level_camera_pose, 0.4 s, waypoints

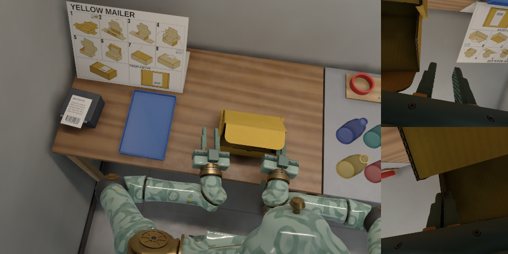R 312 1063 361, 20 18 96, -98 -5 21, 2. L 73 1020 376, 2 9 100, -99 -17 3, 28. Base. Camera 1179, 1 93 36, 100 -1 0
R578766340520518596402495521002 L518755344502509600401483503028 B500500500

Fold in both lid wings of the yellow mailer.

R578766340520518596402495521000 L530740352502515599413452509037
